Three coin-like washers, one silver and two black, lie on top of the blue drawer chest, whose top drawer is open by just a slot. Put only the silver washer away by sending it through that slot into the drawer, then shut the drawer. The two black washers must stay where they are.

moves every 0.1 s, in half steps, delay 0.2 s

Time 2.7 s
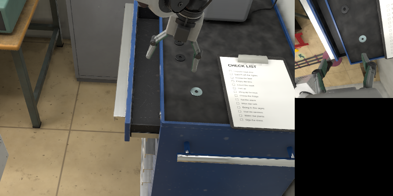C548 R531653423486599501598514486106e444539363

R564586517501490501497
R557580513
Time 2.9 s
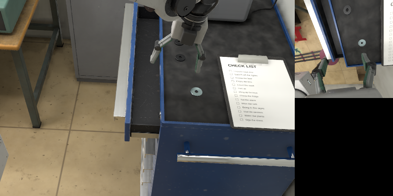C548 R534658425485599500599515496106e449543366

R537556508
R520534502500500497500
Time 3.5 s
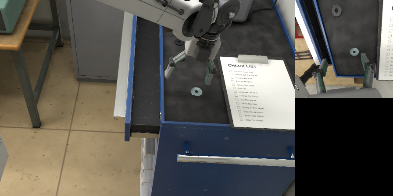C548 R543670427485599500599515498103e458551370

hold
R503512500
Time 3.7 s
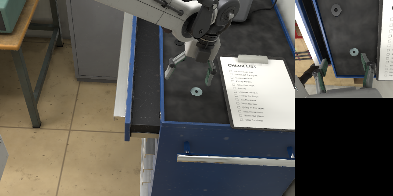C548 R543671426485599500599515498103e458551370

R504526501
R507540501
R507544501
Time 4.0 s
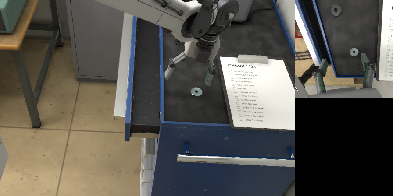C548 R543671426485599500599515498103e458551370

R504542498
R501538499
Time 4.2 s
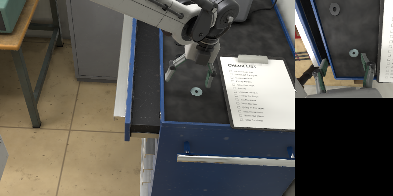C548 R544675427485599500599515498103e460553371

R497530500
R492524500
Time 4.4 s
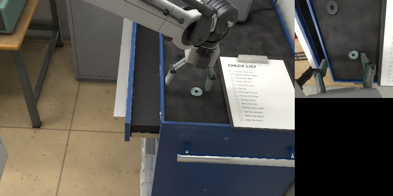C548 R544677427485599500599515498103e461554372

R477516501
R463510501
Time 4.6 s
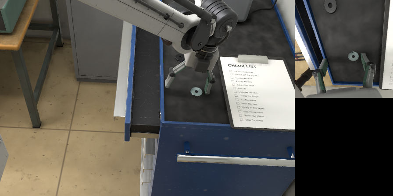C548 R544680426485599500599515498103e462555372

R452508501500500503500
R441508502
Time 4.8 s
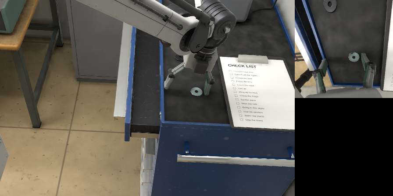C548 R543681426487599500599513498106e461554372

R439506503
R445506503
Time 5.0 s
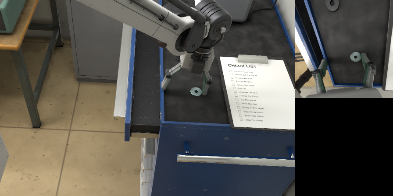C548 R541681426488599500599512498104e460553372

R443506501
R443506501
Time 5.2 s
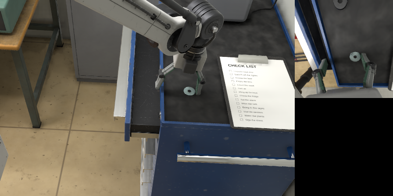C548 R535681427487599500599513498104e456550372

R446506501
R445506503
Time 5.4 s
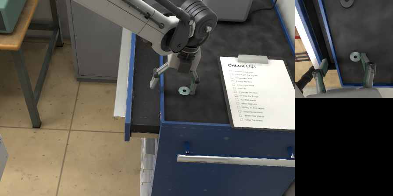C548 R531681427487599500599513498104e454549372

R451508503
R456506503
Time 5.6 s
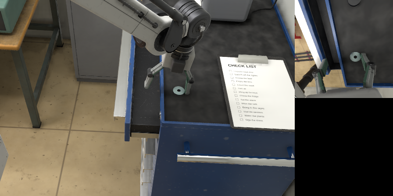C548 R528681427487599500599513498104e453548372

R475506501
hold
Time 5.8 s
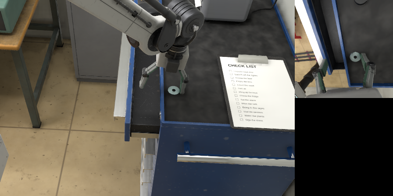C548 R523681427487599500599513498104e451546371

hold
hold
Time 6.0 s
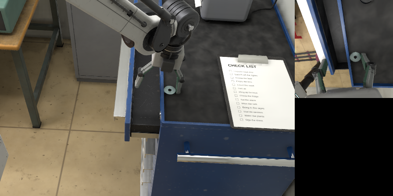C548 R522681427487599500599513498105e450545371

hold
hold
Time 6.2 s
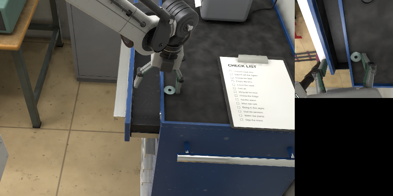C548 R522681427487599500599513498104e450545371

R494498500
R493490502
R490484502500500503500
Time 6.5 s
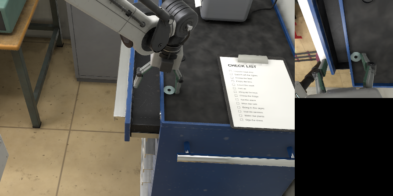C548 R522681427487599500599513498105e450545371

R487478502500500497500
R483478500500500492500
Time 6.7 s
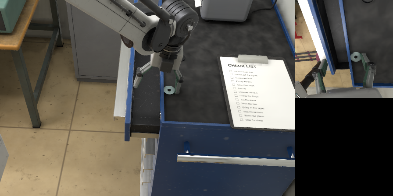C548 R522680427487599500599513498105e450545371

R479478502500500489500
R473482502500500489500
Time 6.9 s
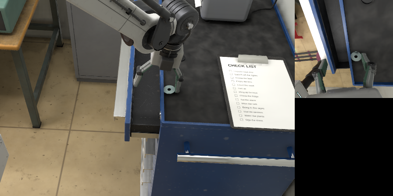C548 R521679427487599500599513498105e449544371

R470484502501500487500
R469490501500500489500
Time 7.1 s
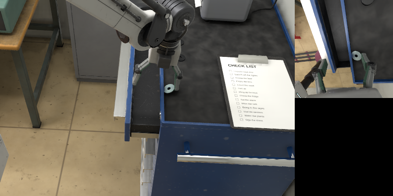C548 R520677427491600500600509498105e446542370

R469496501500498489500
R472500501
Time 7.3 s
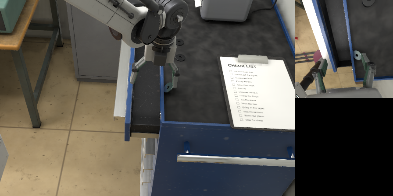C548 R518675427496600500600504498104e442539368

R477500501
R484494502
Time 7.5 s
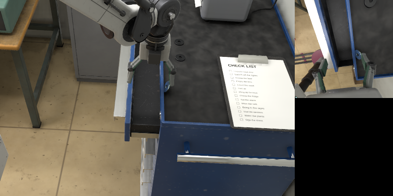C548 R516675427499600500600501498104e440538368

R494490500
R513490501
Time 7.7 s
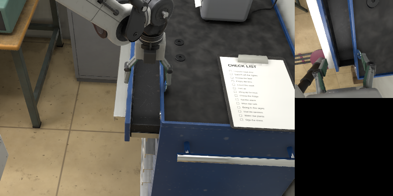C548 R514675427501600500600499498103e438537368

R534494499501500501469
R558504500
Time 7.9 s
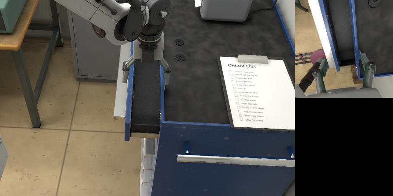C548 R513674427500600500600500498103e438537367

R572514500500500500460
R568520498500500500460
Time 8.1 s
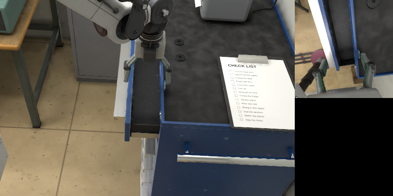C548 R515673427500600500600500499101e439537367

R554522499500500500463
hold
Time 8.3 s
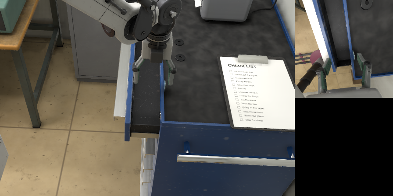C548 R520674427500600500600500498077e442539368

R517508500
hold
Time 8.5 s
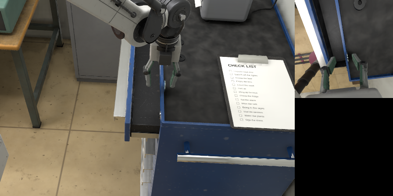C548 R525676427500600500600500498048e445541369

hold
hold
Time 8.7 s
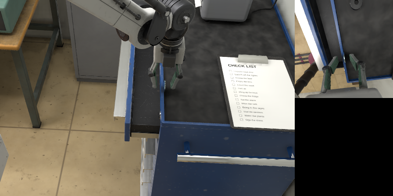C548 R527677427500600500600500498040e446542369

hold
R500500500500500500460
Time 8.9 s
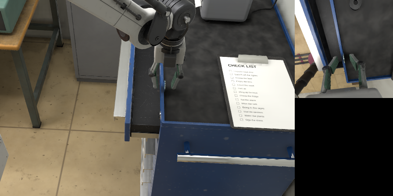C548 R527677427500600500600500498040e447542370

hold
hold
hold
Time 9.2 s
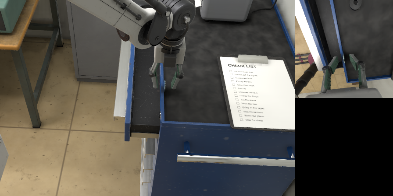C548 R527677427500600500600500498033e447542370

hold
hold
